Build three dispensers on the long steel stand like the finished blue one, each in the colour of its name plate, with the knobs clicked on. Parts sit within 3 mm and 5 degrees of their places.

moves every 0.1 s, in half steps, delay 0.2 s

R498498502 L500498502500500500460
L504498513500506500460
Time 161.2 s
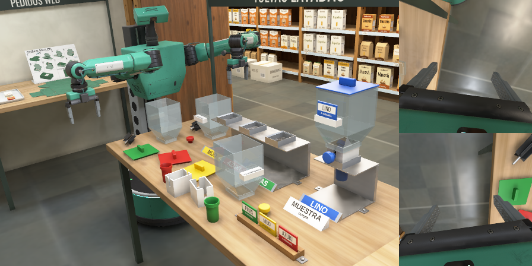C522 R363630644500600500579500561110e432582705 L541633769500600500578500563110e570590856

L514496530500518500460
R500498502 L523494552500528500473
L526492564500534500500
L523492572500536500500
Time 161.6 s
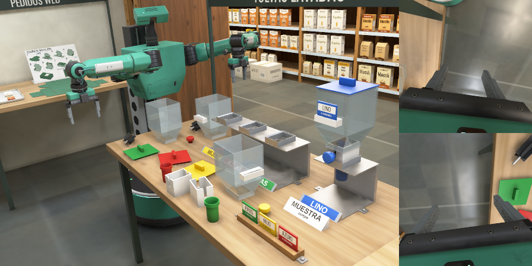C522 R363630644500600500579500561110e432582705 L543633773500600500583500556060e570590859

L514492573500538500500
L508494576500538500500
L502492577500538500500
L495492578500538500500
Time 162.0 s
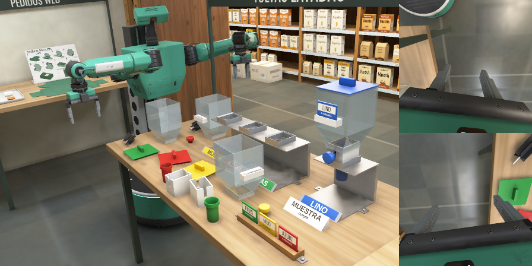C522 R363630644500600500579500561110e432582705 L547631787500600500595500533060e570593874

L489492581500538500500
L485494579500534498500
L482494572502530498500
L482494560502526500500
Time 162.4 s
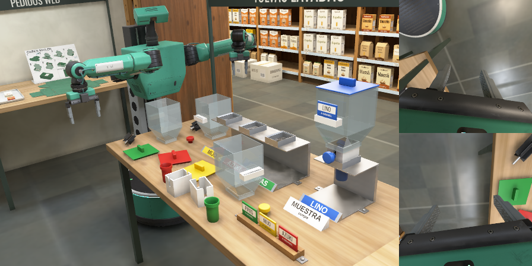C522 R363630644500600500579500561110e432582705 L546630804500600499600500506060e567597890

L482494546502520500500
L486496528500512500500
L492498513500506500500
L497498504
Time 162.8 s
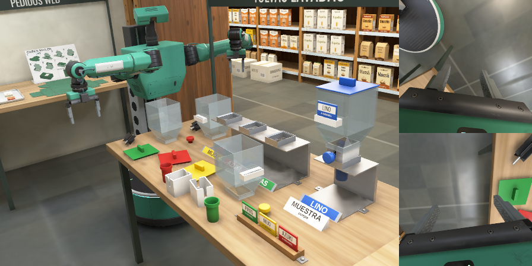C522 R363630644500600500579500561110e432582705 L542629815500600500599500488060e563599901

hold
hold
hold
hold
L498496502
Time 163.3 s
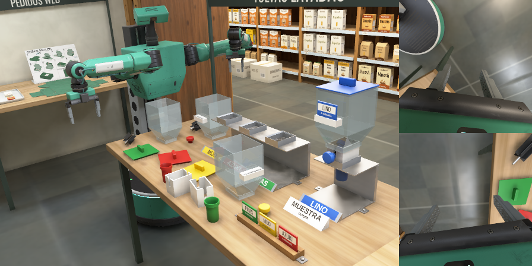C522 R363630644500600500579500561110e432582705 L542629816500600500599500487060e562600903

hold
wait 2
R498496502 L498496502e500492502
R498490502e500492500 L498490502e500484500
R498480502e500484500 L496480501e500478498
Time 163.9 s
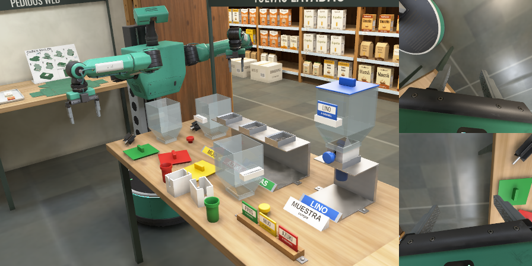C522 R363630644500600500579500561110e432582705 L542629816500600500599500487060e562600903

R498472500e500474500 L496470499e503470496
R498464500e500466500 L498462500e503464496
R498456502e500460500 L498454500e503460496
R498450502e500458500 L498448502e503458494
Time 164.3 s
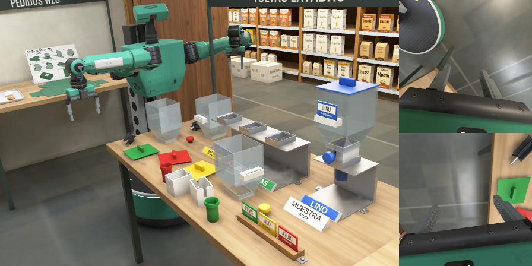C522 R363626644500600500579500561110e432578705 L542624816500600500599500487060e562595903

R498450502e500458500 L498450502e503456496
R498456500e500460500 L500456502e500458498
R498458502e500462500 L500458502e500460498
R498460502e500464500 L498460502e503462496
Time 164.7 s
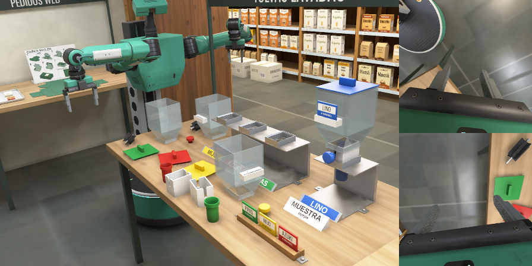C522 R363616644500600500579500561110e432569705 L542615816500600500599500487060e562587903

R498462502e502466498 L498460500e503462496
R498460500e500462498 L498458500e503456496
R498456500e500456500 L498454500e500454498
R498456502e500460500 L498456502e500458498
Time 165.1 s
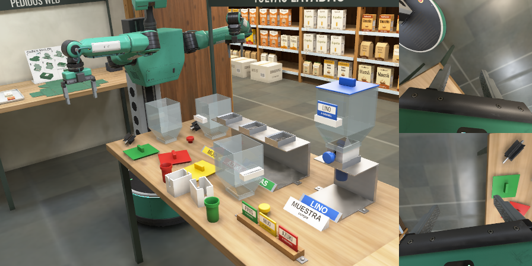C522 R363608644500600500579500561110e432561705 L542606816500600500599500487060e562579903

R498458502e500464500 L498458502e503462496
R498462502e502466500 L498462502e502462498
R498460502e500462500 L498458502e503460496
R498458502e500462500 L498456502e503460496
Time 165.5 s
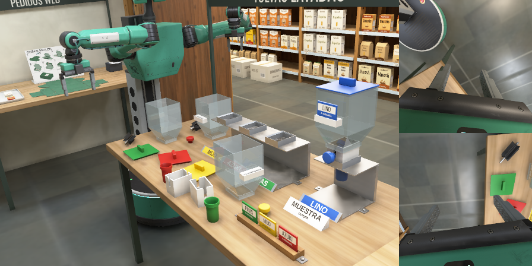C522 R363599644500600500579500561110e432552705 L542598816500600500599500487060e562570903

R498460502e500462500 L498460502e503460496
R498460502e500462500 L498460502e503460496
R498460500e500462500 L498460500e503458496
R498460500e500464498 L498460500e503460496
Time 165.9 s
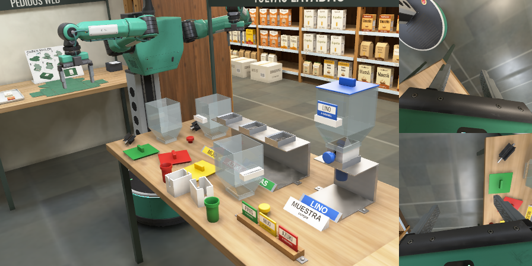C522 R363591644500600500579500561110e432544705 L542590816500600500599500487060e562562903

R498456502e500460498 L498454502e503456496
R498452502e500456500 L498450502e500452498
R498456502e500460500 L498456502e501456496
R498462502e500464500 L498462502e503462496
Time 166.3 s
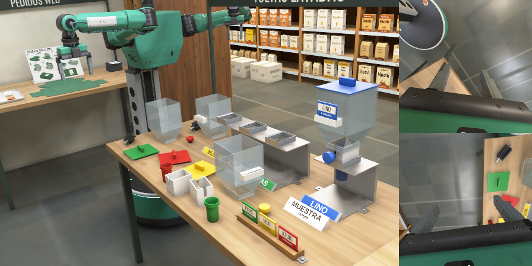C522 R363582644500600500579500561110e432536705 L542581816500600500599500487060e562553903

R498464502e500464498 L498462502e503462496
R498458500e500460500 L498456500e503456496
R498458502e500462500 L496456501e503458496
R498460502e500464500 L496460501e503460496
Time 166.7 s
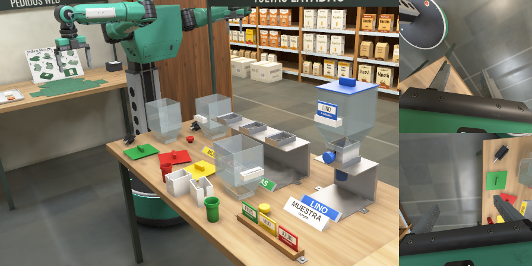C522 R363574644500600500579500561110e432527705 L542572816500600500599500487060e562545903

R498464502e500466498 L498464502e500462498
R498470500e502468498 L498470502e500464500
R498480502e502476498 L498478502e500472498
R498490502 Le500482498
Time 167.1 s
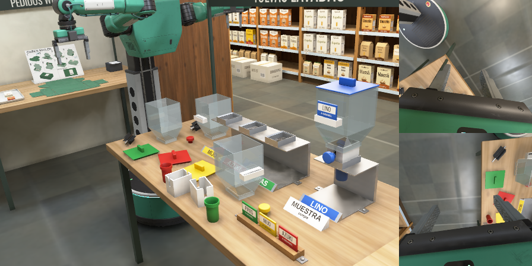C522 R363566644500600500579500561110e432519705 L542565816500600500599500487060e562536903

hold
L498496500
hold
hold
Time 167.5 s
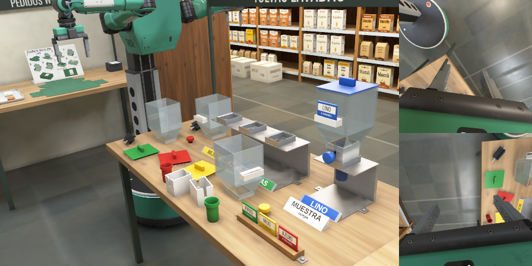C522 R363564644500600500579500561110e432516705 L542563816500600500599500487060e562532903

hold
R494498499
R487498494498500502500
R474498486495502505500
R459498478492504511500
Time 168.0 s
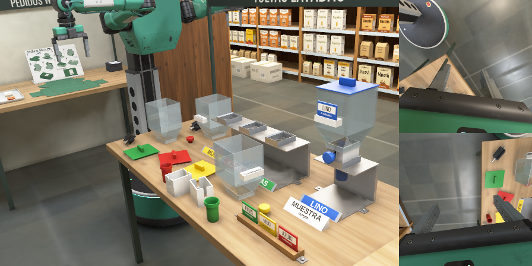C522 R363564644500600500579500561110e432516705 L542563816500600500599500487060e562532903

R442498470488504515500e479528477
R424496462485504518500e473540472
R409494455483506522500e468546469
R394488449480506528500e460552466
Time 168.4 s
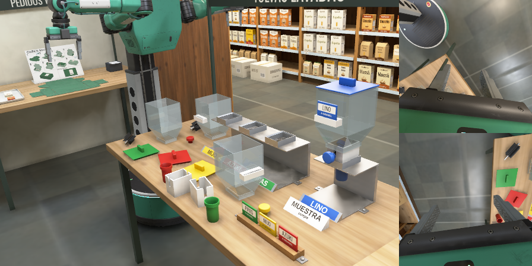C522 R353564638492599493580511559110e429518702 L542563816500600500599500487060e562532903

R382480446479504534500e451556463
R368470444477504539500e444560464
R360458443476504545500e436568465
R354446442475502549500e424574463
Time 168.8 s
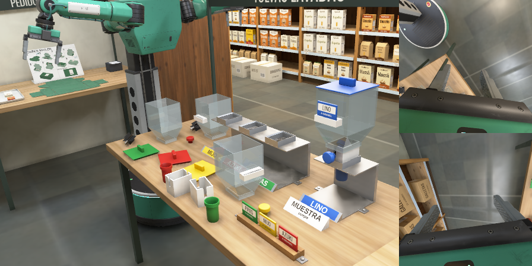C522 R332561627471594481577535553110e420528695 L542563816500600500599500487060e562532903

R353434442477500553500e414578468
R354422444476496559500e409576473
R362412445477494564500e402578481
R374398445479490566500e391576487
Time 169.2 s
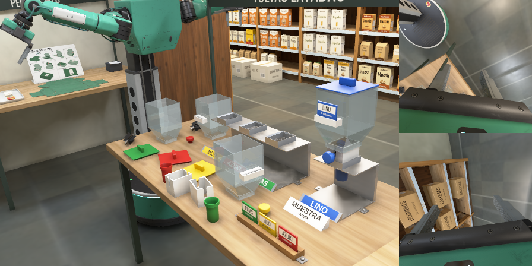C522 R302550615440574468559567544110e404542687 L542563816500600500599500487060e562532903

R391392443483486568500e385574497
R409392441486482573500e377568501
R429396440492480574500e371562513
R448404438496476572500e366550520
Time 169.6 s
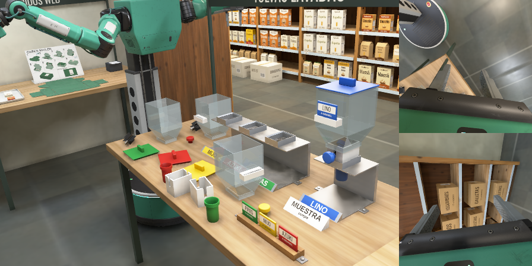C522 R278529603418535455518591537110e382557684 L542563816500600500599500487060e562532903

R462420438501472571500e363540530
R476436438504470571500e366528536
R492452442512472572500e369516543
R513468447524474578500e376508548
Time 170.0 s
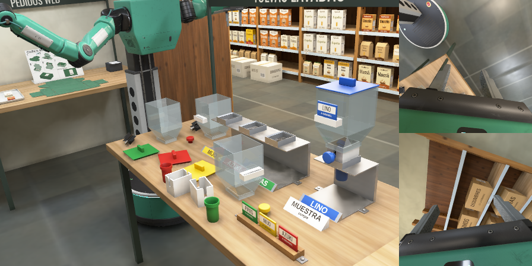C522 R268512589420492441466587535110e355567688 L542563816500600500599500487060e562532903

R533488452535478585500e388502551
R545510454541482586500e398490551
R546534456543482585500e404478550
R539554463542482576500e417472547
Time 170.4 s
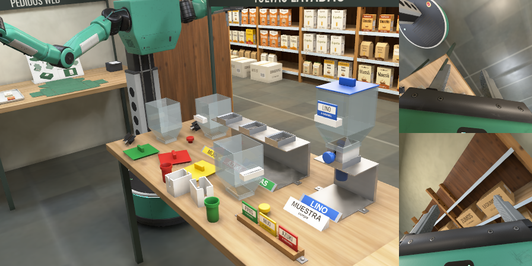C522 R271508578443466425421547538110e330569697 L542563816500600500599500487060e562532903

R526570473540482562500e432470541
R514578484536484547500
R507576491531486537500
R505572497530488532500
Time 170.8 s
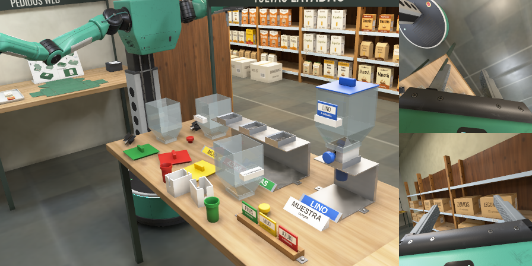C522 R277518570468467411407497535110e313564707 L542563816500600500599500487060e562532903

R502566500530488530500
R499562504528488528500
R497558508525490526500
R497554508523490523500
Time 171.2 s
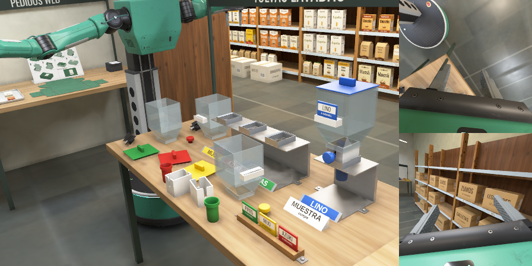C522 R278536568484483403409464521110e305558712 L542563816500600500599500487060e562532903

R497548510523492521500
R496540512522492517500e485462510
R496536512518494517500e489466507
R496530512516494514500
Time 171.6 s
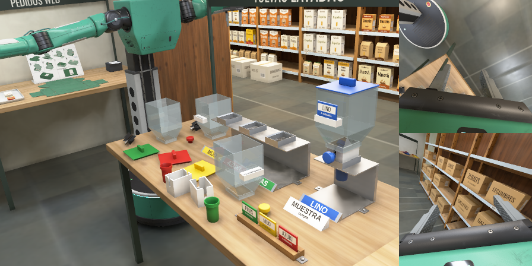C522 R277547569492498400415447508110e301553715 L542563816500600500599500487060e562532903

R496526512515494512500
R498522512513496510500
R499516510509496507500
R501510508505498507500
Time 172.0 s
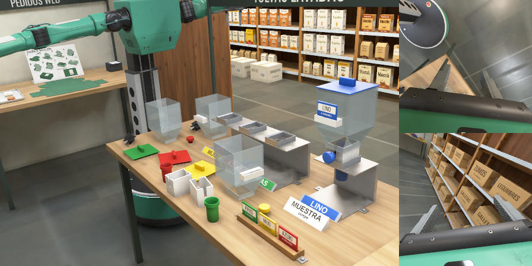C522 R276553570496507400420440499110e299547716 L542563816500600500599500487060e562532903

R499504508503498505500
hold
hold
hold
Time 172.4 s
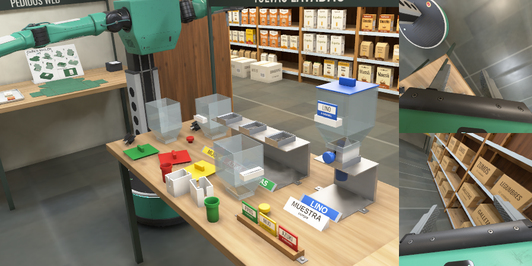C522 R276557571497513401423436494110e299546717 L542563816500600500599500487060e562532903

R501496504
hold
R503496505
R509500505500498500500
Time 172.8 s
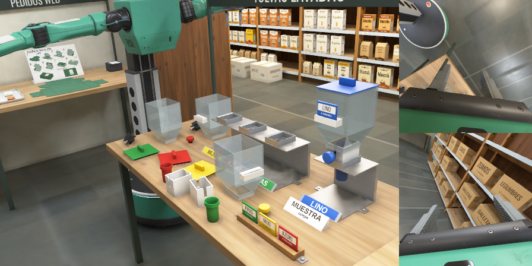C522 R276557571497513401423436494110e299545716 L542563816500600500599500487060e562532903

R522502503502494502500
R538508501503490505500
R556512502505484507500
R572520502507480509500
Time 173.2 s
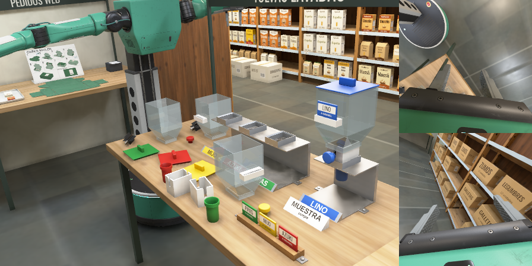C522 R279558571500514401424435491110e299546716 L542563816500600500599500487060e562532903

R586522504509474511500
R600526506508470513500e504502499
R615532512510466515500
R629534517510462517500
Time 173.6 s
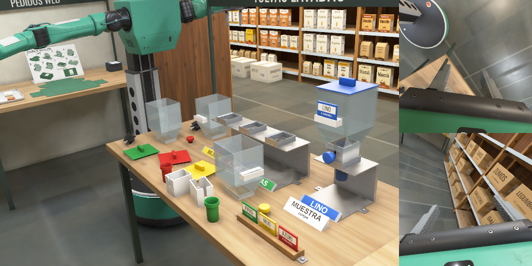C522 R295562570514519403431431477110e299547716 L542563816500600500599500487060e562532903

R640538525510458517500
R649540534509456519500e507508493
R657542546511452524500e507502493
R660538558509448525500e510506489
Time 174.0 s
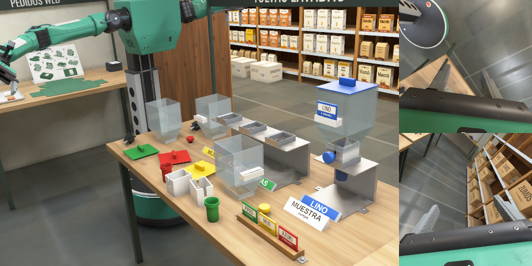C522 R322571573536529411450426455110e300548715 L542563816500600500599500487060e562532903

R664542571509444525500e512510489
R661540580508442527500e516510484 L499498504
R657540592508440529500e516510486
R650538603506440529500e516510486
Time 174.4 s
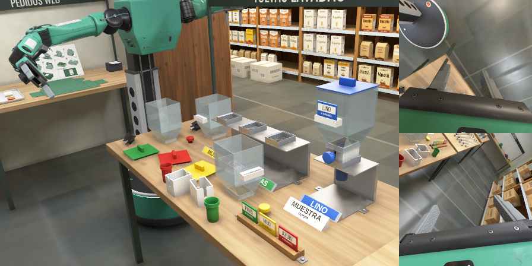C522 R355580585559543432484423438110e301548714 L542563816500600500599500487060e562532903

R640536612504438531500e516504486
R627534618502438533500e518506484
R611530622499438534500e519502482
R596530624497438534500e521500481
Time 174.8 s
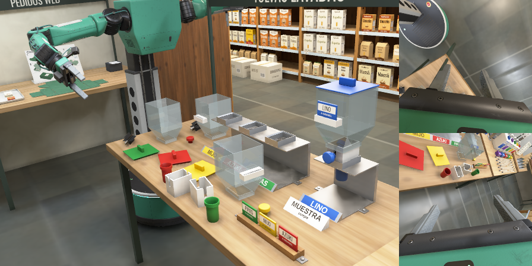C522 R385589606570560462528427438110e304549711 L542563816500600500599500487060e562532903

R580526624497440534500e521496481
R564524620495442536500e521494481
R547520613493444535500e519490482
R534516608493446535500e521488481
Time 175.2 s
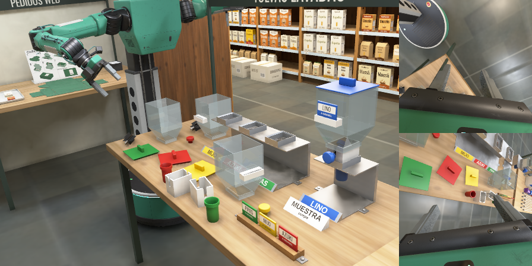C522 R404595631564576490568438460110e308549708 L542563816500600500599500487060e562532903

R521512598493450533500e519486482
R510510590491452533500e518488484
R501506579490456531500e516488486
R495504570490460529500e516486486
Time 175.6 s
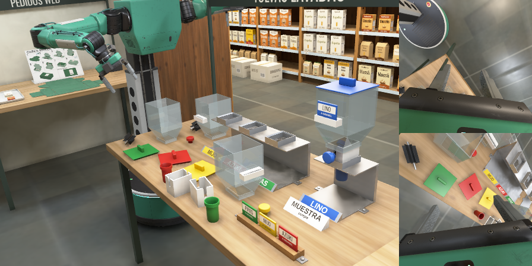C522 R410599652544590505590457493110e311546705 L542563816500600500599500487060e562532903

R490500561490464527500e514484488
R487498553490468527500e512484489
R484498544491472525500e512484489
R483498536491476521500e511486491 Le500498500
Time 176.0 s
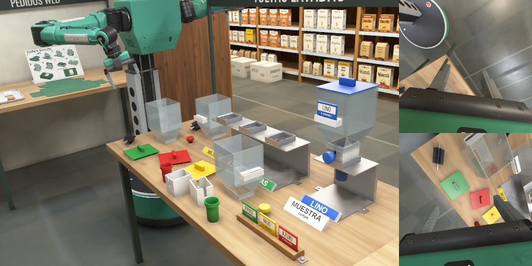C522 R409600666522597507595477522110e313543703 L542563816500600500599500487060e562532903

R484496530492478517500e509490495
R485494524494482515500e509490495 Le503506494
R487494518494486513500e511490493
R492494513495490509500e509490495
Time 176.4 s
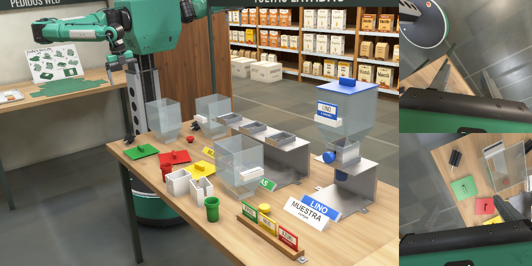C522 R406599673507600503592493540110e314540702 L542563816500600500599500487060e562532903

R495496509497494506500
R495498505
hold
R498498502500500500500
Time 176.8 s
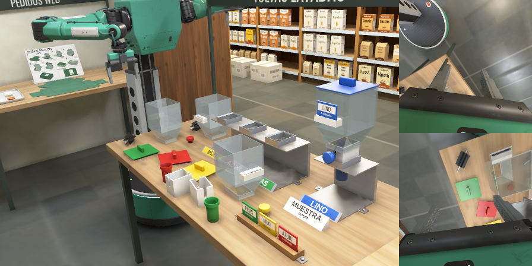C522 R405599675500600500589500545110e315538701 L542563816500600500599500487060e562532903

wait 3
R499498504
hold
R497496504
hold
hold
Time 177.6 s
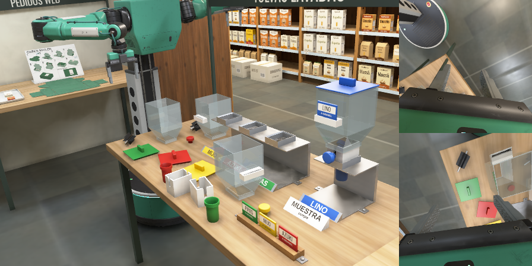C522 R405599675500600500589500545110e315538701 L542563816500600500599500487060e562532903

hold
B500499501
B498497503
B496492506
B494487509
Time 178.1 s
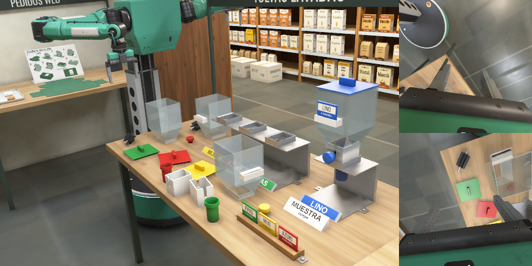C522 R404598675500600500589500545110e315538701 L542563816500600500599500487060e562532903

B493483512
B490479515
B488474519
B487469522
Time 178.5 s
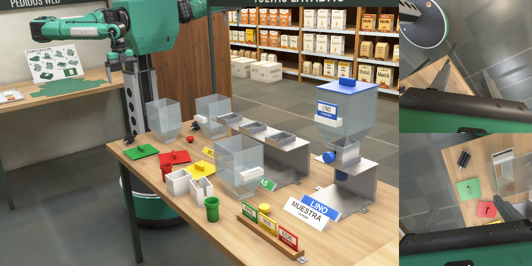C522 R403598674500600500588500547110e313538698 L537563818500600500599500490060e555532906

B485466525
B483462528
B482458531
B481453534
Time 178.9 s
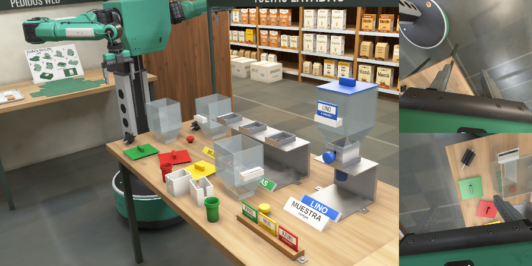C522 R401598670500600500585500553110e309538689 L525563822500600500600500496060e538532911

B479451536
B477447539
B476444541
B475440543
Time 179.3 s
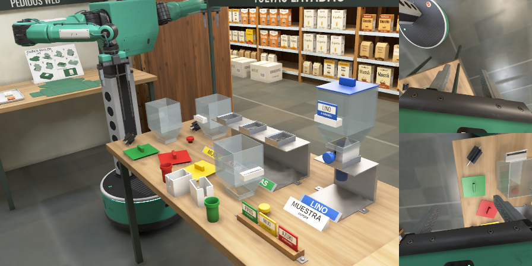C522 R397598664500600500579500561110e304538674 L507563828500600500600500505060e510532917

B474438545
B474436546
R498500500 B473434548
B472432549
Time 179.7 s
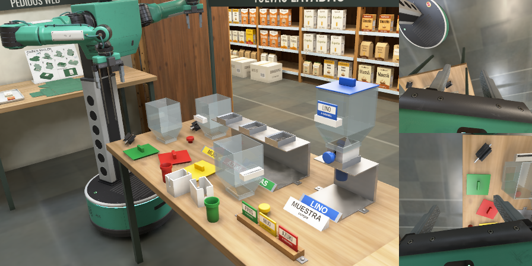C522 R393598656500600500571500570110e299538654 L481563832500600500598500517060e474532920

B471431551
B471429552
B471428552
B470427552
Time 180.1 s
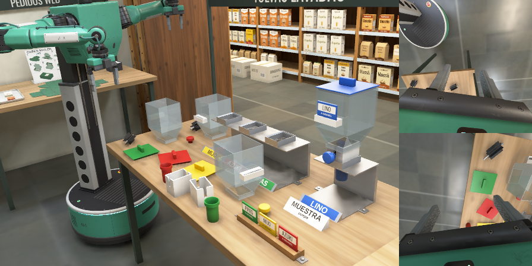C522 R390598646500600500561500579110e297538631 L453563832500600500595500531060e433532919

B470428552
B470427553
B471427554
B471427553
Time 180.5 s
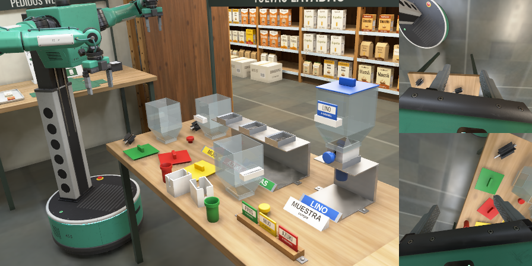C522 R387598635500600500548500588110e299538606 L422563828500600500589500545060e389532912

B471429551
B471429551
B472432550
B472432549
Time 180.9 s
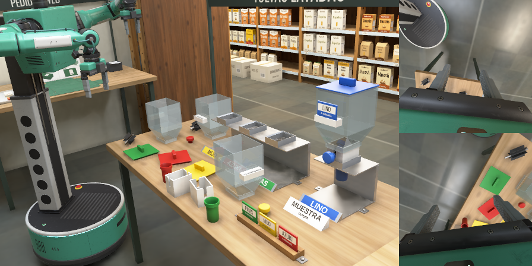C522 R387598623500600500534500594110e304538581 L392563820500600500581500558060e347532897

B472435547
B474437546
B475439545
B476442542
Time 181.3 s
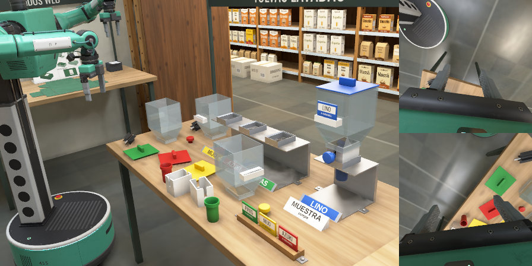C522 R388598613500600500521500598110e312538560 L365563808500600500572500569060e310532878

B476445540
B478449537
B480452535
B481456533
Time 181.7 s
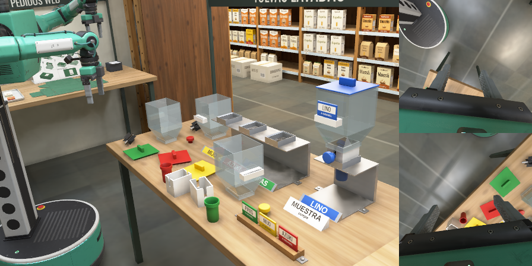C522 R391598604500600500508500600110e322538542 L344563794500600500563500578060e280532858

B482459530
B484463527
B486467524
B487471521
